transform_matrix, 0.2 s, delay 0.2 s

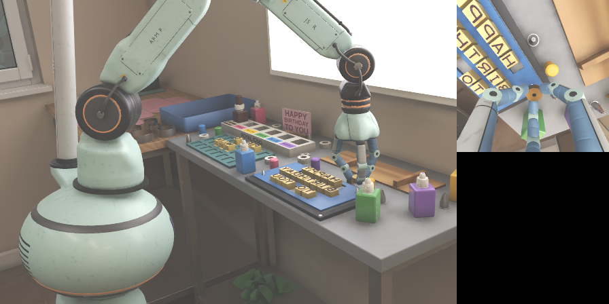R 421 -281 57, 1 -1 -100, 46 -89 1, 22, tips 0 -17 145, 17 11 146, -17 11 146. Base. Camera -303 -1029 471, 45 84 -31, 86 -50 -9
matrix: 0.885 0.465 0.006 0.421 0.465 -0.885 -0.005 -0.281 0.003 0.008 -1.000 0.057; gripper: 0.022; thumb: 0.000 -0.017 0.145; index: 0.017 0.011 0.146; middle: -0.017 0.011 0.146
base: 0.000 0.000 0.000

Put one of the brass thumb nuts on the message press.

matrix: 0.899 0.438 0.006 0.416 0.438 -0.899 -0.006 -0.284 0.003 0.008 -1.000 0.047; gripper: 0.008; thumb: 0.000 -0.009 0.142; index: 0.004 0.006 0.140; middle: -0.004 0.004 0.139
